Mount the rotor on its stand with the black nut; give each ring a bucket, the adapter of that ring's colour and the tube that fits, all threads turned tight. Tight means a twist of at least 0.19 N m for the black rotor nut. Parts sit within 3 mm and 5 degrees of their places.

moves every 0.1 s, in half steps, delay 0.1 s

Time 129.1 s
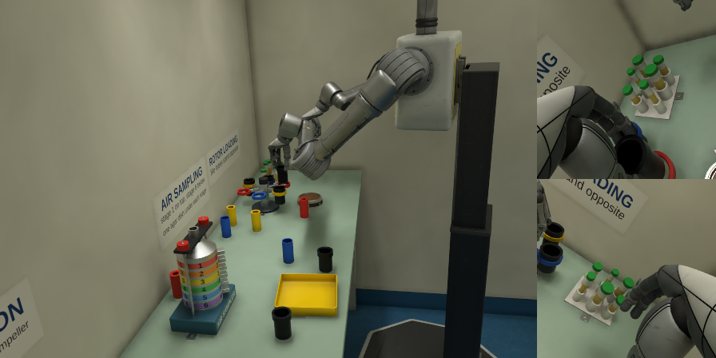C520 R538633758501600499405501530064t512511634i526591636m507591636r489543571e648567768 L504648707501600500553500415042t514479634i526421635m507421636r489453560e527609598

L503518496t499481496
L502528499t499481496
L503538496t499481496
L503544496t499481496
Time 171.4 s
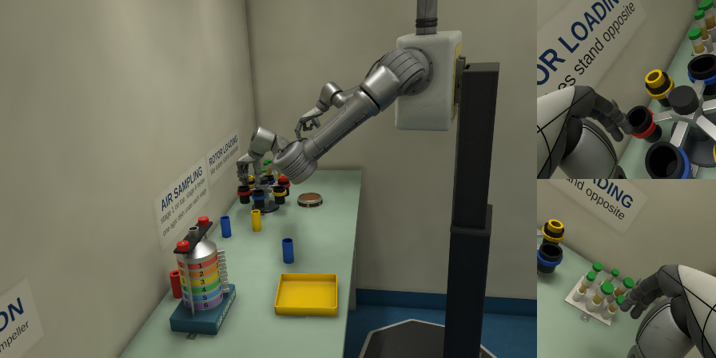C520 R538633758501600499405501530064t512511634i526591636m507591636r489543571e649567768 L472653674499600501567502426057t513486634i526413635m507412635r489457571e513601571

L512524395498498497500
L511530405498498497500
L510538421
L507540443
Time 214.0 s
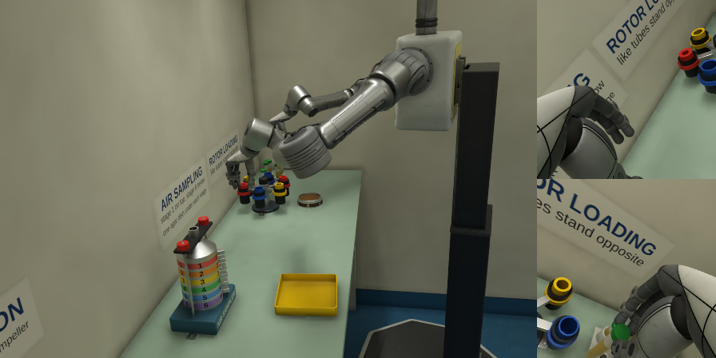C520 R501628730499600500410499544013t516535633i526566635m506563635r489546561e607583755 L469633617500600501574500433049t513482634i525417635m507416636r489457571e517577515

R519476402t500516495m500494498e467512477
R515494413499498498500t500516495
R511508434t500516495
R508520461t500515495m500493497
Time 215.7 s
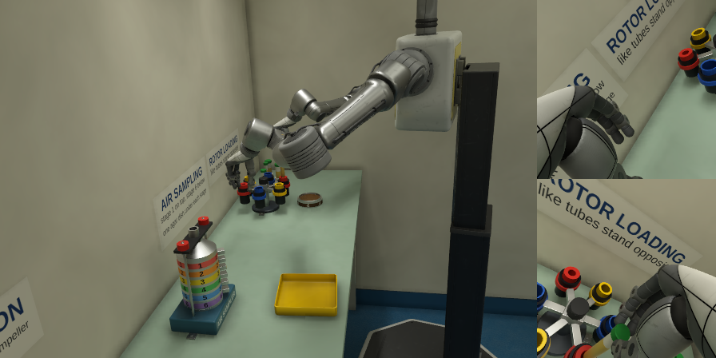C520 R504630708500600500410500543014t516535633i526566635m507563635r489546560e600590748 L469633617500600501574500433049t513482634i525417635m507416636r489457571e517577515

R504536500499500503500t500515495
R506542499t500515495i498491497
R506546499501500502500t500515495e508518491
R506548499502500503500t500515495e508518491
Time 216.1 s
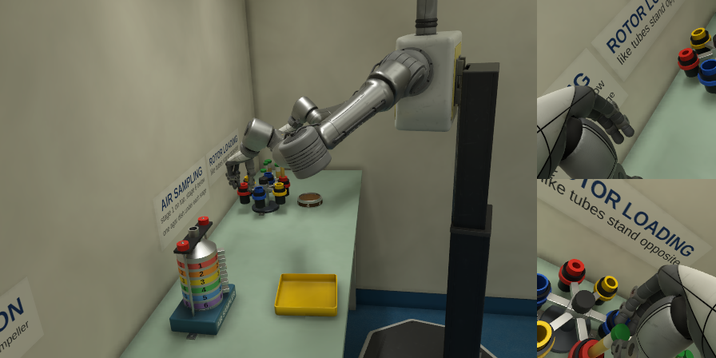C520 R504638708499600500410499543014t516535633i526566635m507563635r489546560e602593747 L469633617500600501574500433049t513482634i525417635m507416636r489457571e517577515

R506544499t500515495
R506536499t500515495
R504524500501500502500t500515495
Rt500515495
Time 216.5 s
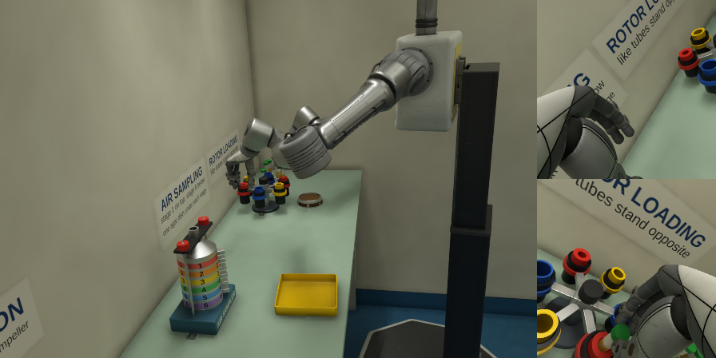C520 R505647708498600501410498543014t516535633i526566635m507563635r489546560e604597745 L469633617500600501574500433049t513482634i525417635m507416636r489457571e517577515

Rt500515495m499494497
Rt500515495
R503500501t500515495
Rt500508498i499495499m500497499
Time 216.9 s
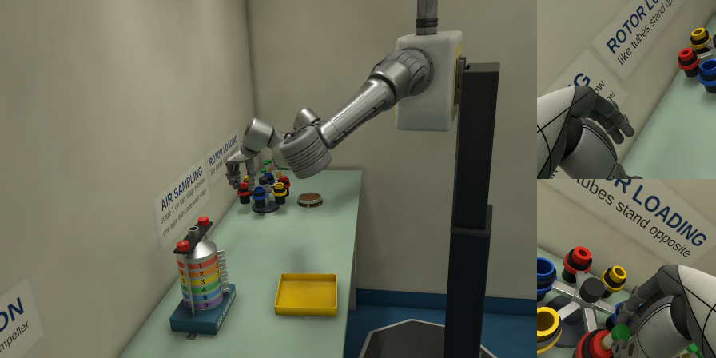C520 R505648708497600501410497543013t516535633i525566635m506563635r489546560e605598744 L469633617500600501574500433049t513482634i525417635m507416636r489457571e517577516

R503498501t500499500i501500500m501500500
R503496501i500501500m501501500
R503494501
R503486501t500500499i499501500m500501500
R502472503t500499500i500501500m500501500
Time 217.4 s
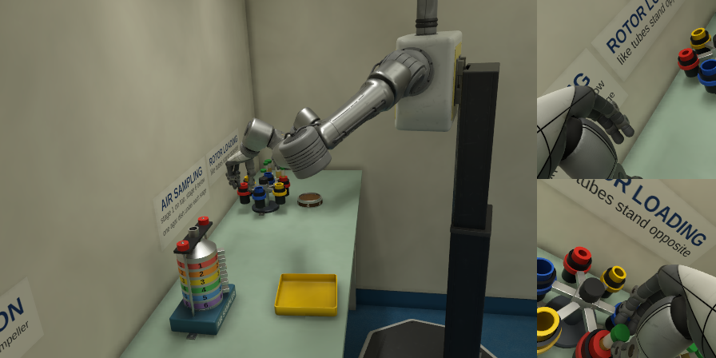C520 R505647708498600501410497543017t516533634i526567635m507564635r489546560e605598745 L469633617500600501574500433049t513482634i525417635m507416636r489457571e517577516

R496466521t499495500i500505500m500506500r500500501
R486472549500502500500t498491501i500509500m500512500r500498505
R477484577t498489501i500511500m500514500r500499506
R471494592498504501500i500508500r500499506e499466523
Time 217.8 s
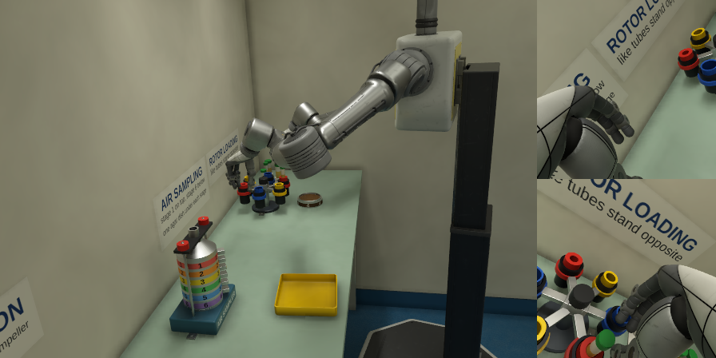C520 R503642712498600501410497543027t515528634i526572635m507571635r489546562e605595747 L469633617500600501574500433049t513482634i525417635m507416636r489457571e517577515

R469502600500504500500t499497500r500499506
R470506602500504500500t500499500r500499505
R470506602500504500500
R469508600500504500500
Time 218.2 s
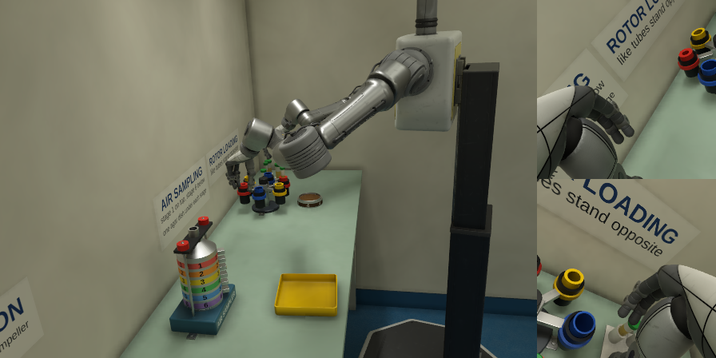C520 R496643732499600500411498545043t514521634i526580635m507580635r489544570e605588751 L469633617500600501574500433049t513482634i525417635m507416636r489457571e517577515

R469512600500504500500
R468516598500504500500
R472524589500504500500
R477530573501504502500
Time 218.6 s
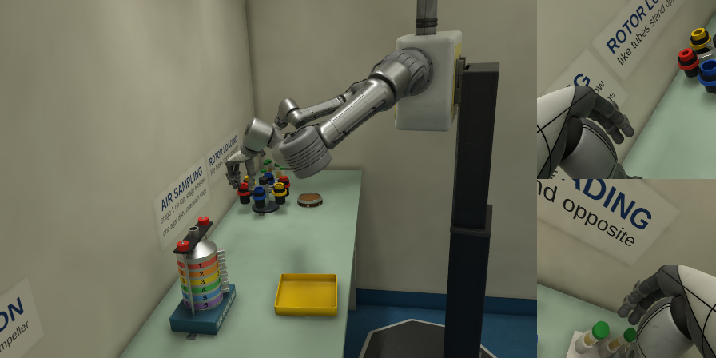C520 R490645753500600500412500548043t514521634i526580635m507580635r489544571e601585752 L469633617500600501574500433049t513482634i525417635m507416636r489457571e517577515

R486534552
R495532528e477506483
R500522509e484504488
R503510501
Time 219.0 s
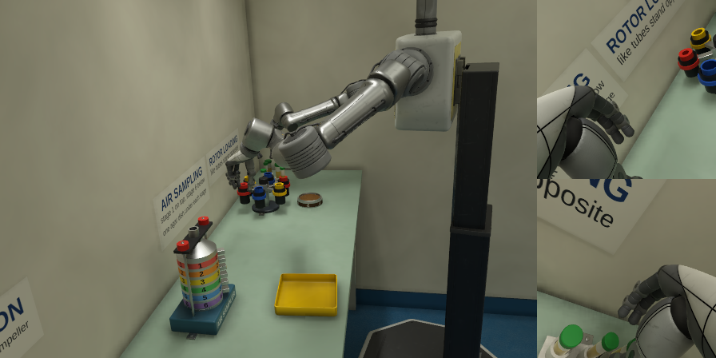C520 R486652765500600499413500549043t514521634i526580635m507580635r489544571e596585749 L469633617500600500574500433049t513482634i525417635m507416636r489457571e517577515

hold
hold
R502498499
R502506499t501504500i500496500m500497500
R501520497499500498500t501508500i500493500m500493500
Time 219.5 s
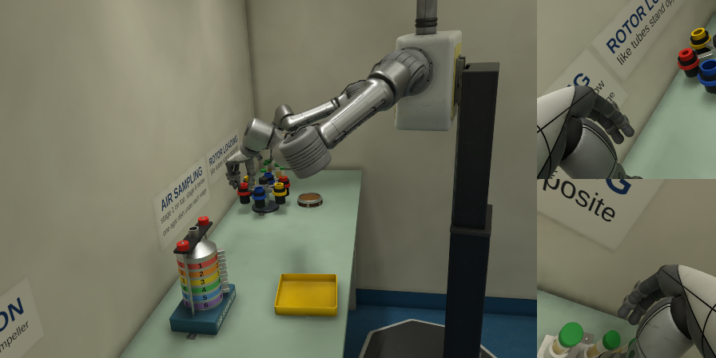C520 R486654765499600500413499549043t514521634i526580635m507580635r489544571e596585748 L469633617500600501574500433049t513482634i525417635m507416636r489457571e518577515

R501528497t502511500i500490500m500490500
R502524499t502511500i500489500m500489500
R503514501t502510500i500489500m500489500
Rt500503499i500497499m500498499
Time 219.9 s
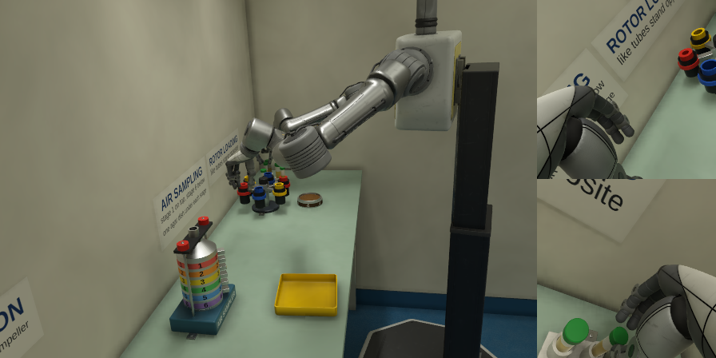C520 R485659765500600499413500549023t515531634i526570636m507570635r489544571e595587746 L469633617500600501574500433049t513482634i525417635m507416636r489457571e517577515

R503500498t501509497i499496498m500497498r500500498
Rt501517494i498493497m499495497r500500497
Rt501517494i498492497m499493497r500500497
Rt501515495i499491497r500500497
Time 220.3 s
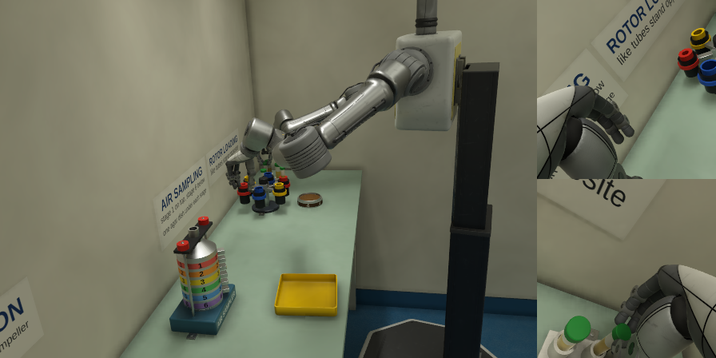C520 R485660765500600500413500549015t516536633i526567635m507566634r489544569e595588746 L469633617500600501574500433049t513482634i525417635m507416636r489457571e517577515

R503488501t501515495i499490497r500500497
R503472501t501514495m500494498r500500497
R503448501t500514495r500501497
R503426498t500514495r500501497
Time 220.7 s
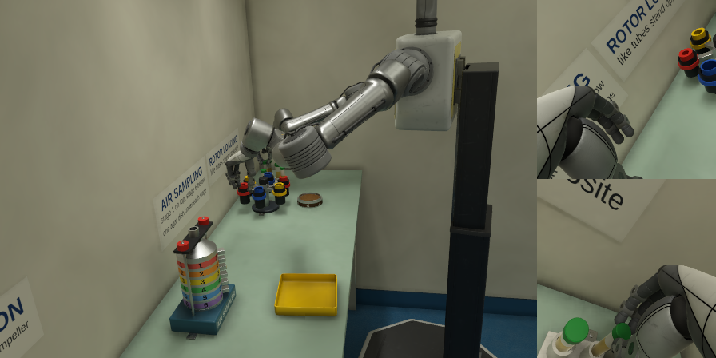C520 R485657765500600500413500549014t516537633i526567635m506566634r489544565e595587747 L469633617500600501574500433049t513482634i525417635m507416636r489457571e517577515

R503408496t500515495r500501497
R499396489500496500500t500515495r500501497e497448527
R492396474500494500500t500515495e489446522
R488402454499494498500t500515495r500501499
